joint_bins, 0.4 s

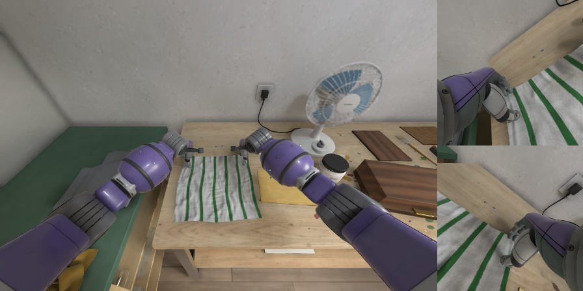R joints 56 17 -51 63 23 -57 36, 605 -111 170, -1 0 -100, 100 4 -1, 44, tips 15 18 124, 21 76 126, 4 77 125, -12 77 122. L joints 53 20 -47 69 19 -61 40, 593 132 170, 0 0 -100, -100 -4 0, 44, tips 15 -17 124, 21 -76 125, 4 -77 126, -12 -77 122. Torso joints 528. Base. Head 0 43. Camera 101 0 721, 73 0 -68, 0 -100 0

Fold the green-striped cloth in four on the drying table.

127 126 128 124 127 132 128 110 128 130 128 129 126 128 129 126 128 128 126 128 127 127 128 124 127 132 128 112 128 126 129 128 130 128 128 129 128 128 130 128 128 128 128 128 128 128
